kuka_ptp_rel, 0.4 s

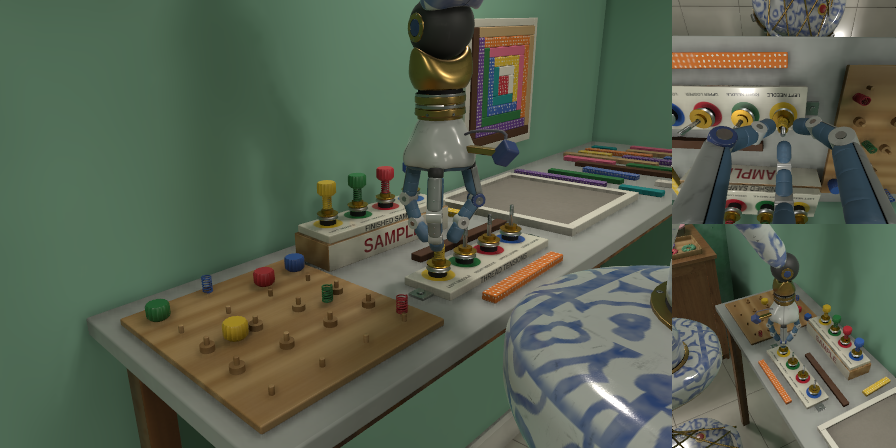R joints -12 21 -13 126 8 34 -79, 421 -2 69, 0 -1 -100, 33 95 -1, 24, tips 0 -20 147, 18 10 147, -17 10 147. Torso joints 529. Base. Camera -80 468 314, 80 -51 -32, -54 -84 -4

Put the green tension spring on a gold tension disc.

PTP_REL {A1 -6.22, A2 -1.15, A3 1.07, A4 -2.80, A5 -1.58, A6 3.81, A7 8.69}
GRIP(23.4)
